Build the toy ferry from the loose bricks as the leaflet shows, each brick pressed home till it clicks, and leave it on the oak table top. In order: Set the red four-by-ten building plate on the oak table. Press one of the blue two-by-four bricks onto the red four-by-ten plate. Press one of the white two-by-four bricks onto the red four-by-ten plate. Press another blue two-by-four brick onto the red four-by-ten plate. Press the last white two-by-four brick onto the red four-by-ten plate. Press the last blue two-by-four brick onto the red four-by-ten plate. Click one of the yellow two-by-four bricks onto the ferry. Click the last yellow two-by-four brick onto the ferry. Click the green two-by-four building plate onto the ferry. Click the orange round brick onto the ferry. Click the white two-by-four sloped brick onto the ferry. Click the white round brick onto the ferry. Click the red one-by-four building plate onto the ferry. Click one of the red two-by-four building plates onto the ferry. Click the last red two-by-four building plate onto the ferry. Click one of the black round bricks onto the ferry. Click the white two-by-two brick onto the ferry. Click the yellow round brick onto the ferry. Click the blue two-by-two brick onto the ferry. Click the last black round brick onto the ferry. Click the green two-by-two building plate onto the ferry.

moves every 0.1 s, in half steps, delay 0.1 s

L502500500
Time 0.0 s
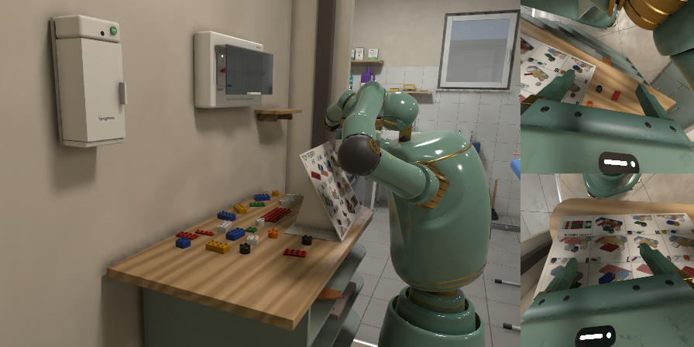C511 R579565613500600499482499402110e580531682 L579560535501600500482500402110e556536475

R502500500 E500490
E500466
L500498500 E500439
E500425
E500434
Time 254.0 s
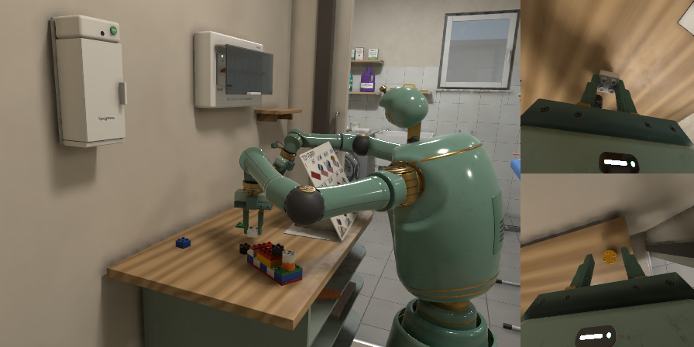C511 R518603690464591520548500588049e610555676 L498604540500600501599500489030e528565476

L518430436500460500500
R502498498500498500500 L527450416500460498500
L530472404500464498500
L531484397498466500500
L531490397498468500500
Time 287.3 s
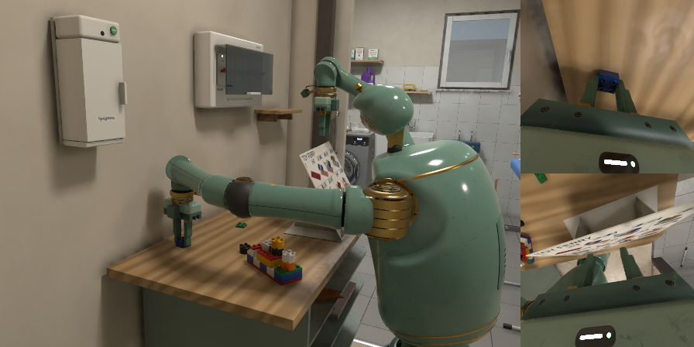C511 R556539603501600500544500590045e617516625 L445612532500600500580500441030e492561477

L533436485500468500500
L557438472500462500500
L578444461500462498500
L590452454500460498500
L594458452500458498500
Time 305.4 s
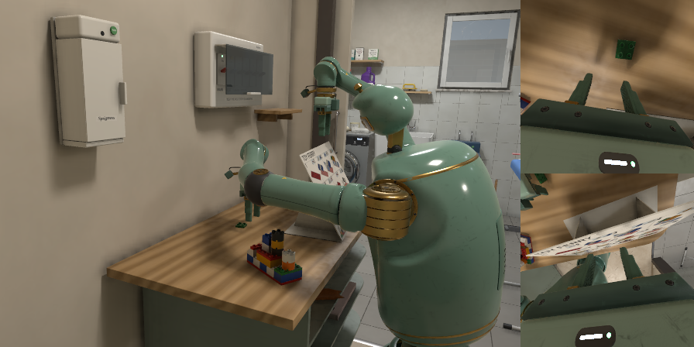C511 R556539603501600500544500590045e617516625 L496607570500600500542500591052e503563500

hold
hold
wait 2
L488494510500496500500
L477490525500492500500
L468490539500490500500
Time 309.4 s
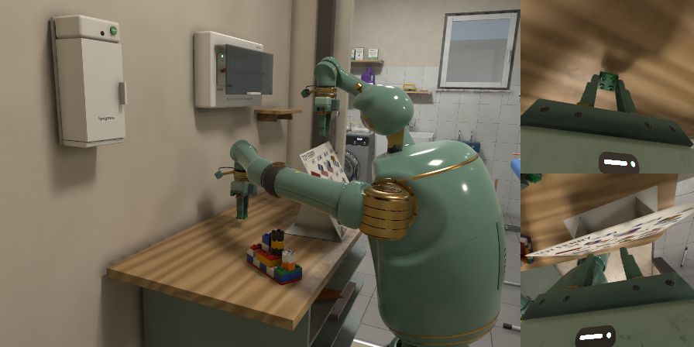C511 R556539603500600500544500590045e617516625 L487604577499600500537500593031e510558509

L525448417500518498500
L528454403500518498500
L530458401498520498500
L530460401498520498500e462490409
L530464399498520498500
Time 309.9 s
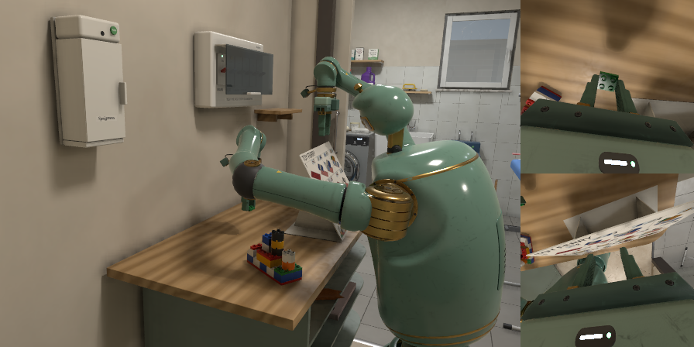C511 R556539603501600500544500590045e617516625 L494592552499600501553500585031e494554481

L530468397498520498500
L530468397498522498500
L532470397498522498500
L532476397498524498500
L532482395498524498500
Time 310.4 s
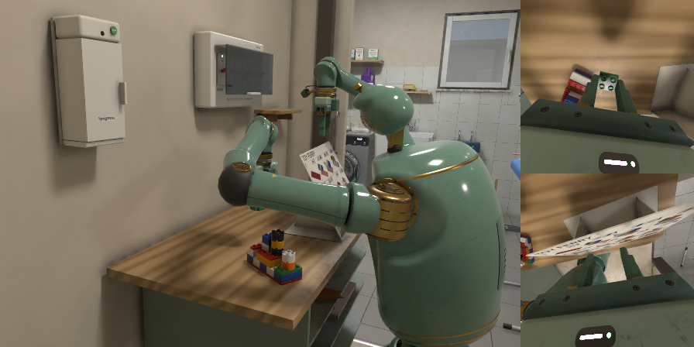C511 R556539603501600500544500590045e617516625 L502584524499600501569500572031e490551456

L530486395498522498500
L530494397498522498500
L528504407498520498500
L519518433498518498500
L511526464498516498500
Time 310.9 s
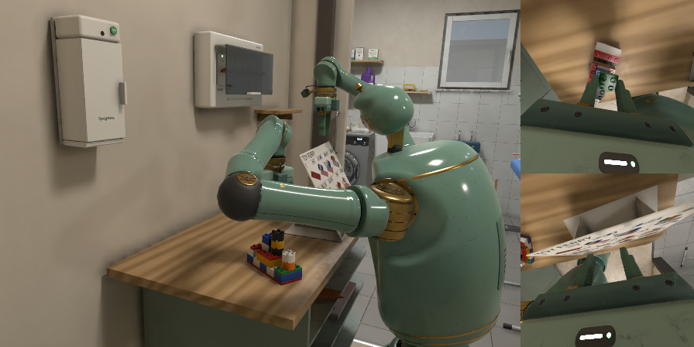C511 R556539603500600500544500590045e617516625 L509585499500600501582500558031e493553433

L505520486498510500500
hold
hold
hold
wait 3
L498502500500500498500
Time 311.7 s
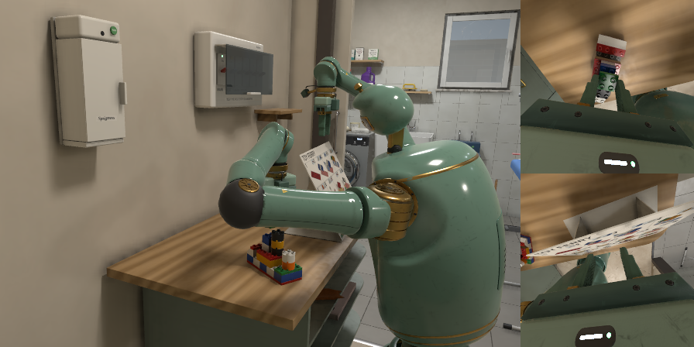C511 R556539603501600500544500590045e617516625 L510587498500600500584500554031e493554431

L496506502
L496510500
L500514500
L502514498
L502514496
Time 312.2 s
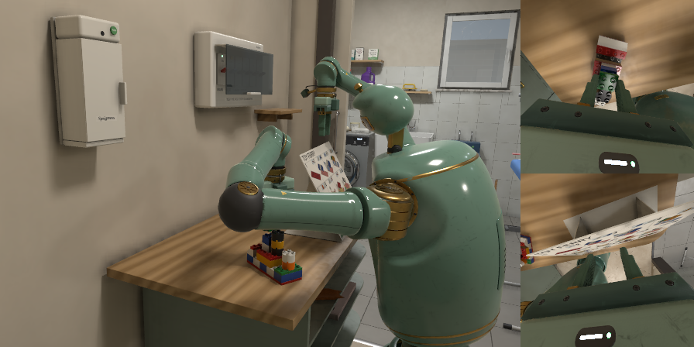C511 R556539603501600500544500590045e617516625 L509590498501600500584499554031e493556430

L502512498
L502510500
L502508500
L502506498e498512500
L500506498
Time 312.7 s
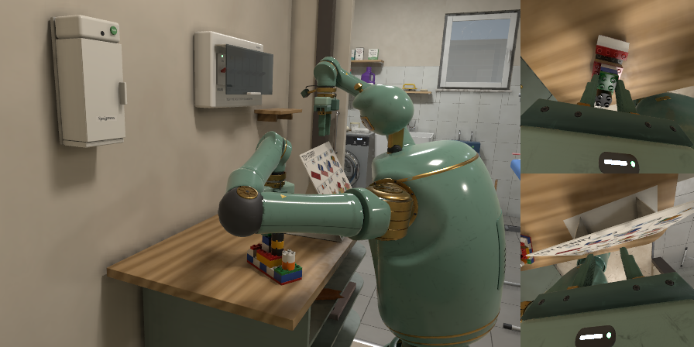C511 R556539603500600500544500590045e617516625 L509593498500600500584499554031e493558430

L500508500
L500510500
L500512500
L500512500
hold
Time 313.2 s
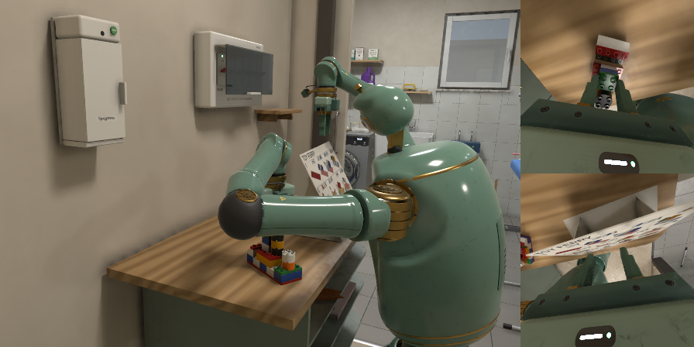C511 R556539603500600500544500590045e617516625 L509594498500600500584500554031e493559430

hold
L500512500
L500514500
L500518500
L500520500
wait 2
L500510500
L502502498500502498515
L502500500
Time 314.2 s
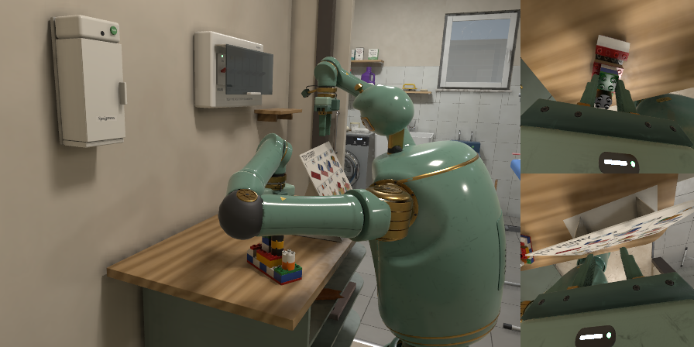C511 R556539603501600500544500590045e617516625 L509594498500600500584500554031e493559430

hold
hold
hold
hold
R502500500500500500540 L500480498
